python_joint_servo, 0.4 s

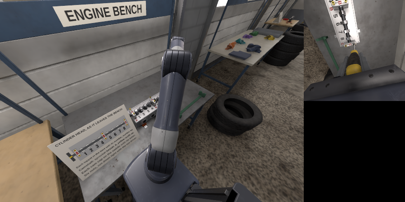R joints 52 42 49 4 81 -146, 435 -457 341, 14 -7 -99, 99 8 13, 29. Torso joints 574. Base. Head -40 48. Camera 1 101 778, 51 -43 -74, -65 -76 0
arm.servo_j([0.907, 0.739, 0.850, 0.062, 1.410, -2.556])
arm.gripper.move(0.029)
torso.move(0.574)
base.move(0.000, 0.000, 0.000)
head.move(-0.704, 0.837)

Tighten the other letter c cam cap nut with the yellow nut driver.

arm.servo_j([0.911, 0.738, 0.859, 0.068, 1.392, -2.574])
arm.gripper.move(0.000)
head.move(-0.701, 0.837)
